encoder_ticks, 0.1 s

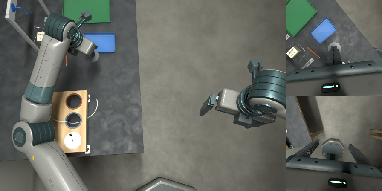R joints 119 11 -88 90 -61 97 -98, 521 42 294, 0 0 -100, 0 -100 0, 128. L joints 75 59 -46 75 75 -105 -4, 671 559 137, 20 -7 -98, -25 -97 2, 2. Torso joints 554. Camera 322 245 986, 27 7 -96, 28 -96 0
3404,2167,1049,3076,1351,3150,935,128,2898,2716,1526,2907,2900,851,1998,2,554

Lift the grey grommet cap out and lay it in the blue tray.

3404,2168,1050,3076,1352,3150,935,128,2945,2613,1491,2727,2798,902,2015,0,554
